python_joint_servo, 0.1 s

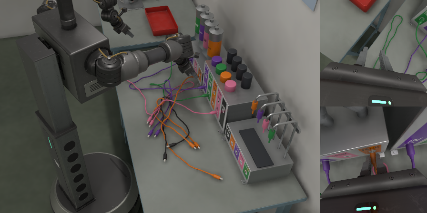R joints 84 4 -119 70 -62 -30 3, 667 -139 58, 51 -23 -83, -41 -91 0, 15. L joints 92 49 -110 125 -62 -42 -22, 534 301 159, 58 0 -82, 0 -100 0, 34. Torso joints 785. Base. Camera -487 -1296 1420, 44 56 -70, 79 -62 -1
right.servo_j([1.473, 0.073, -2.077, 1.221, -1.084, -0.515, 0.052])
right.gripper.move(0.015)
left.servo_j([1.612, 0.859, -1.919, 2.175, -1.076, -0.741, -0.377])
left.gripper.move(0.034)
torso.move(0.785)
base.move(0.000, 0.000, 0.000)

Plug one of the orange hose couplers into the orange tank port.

right.servo_j([1.469, 0.076, -2.090, 1.198, -1.063, -0.531, 0.038])
right.gripper.move(0.000)
left.servo_j([1.611, 0.855, -1.919, 2.168, -1.075, -0.738, -0.378])
base.move(0.000, 0.000, -0.001)
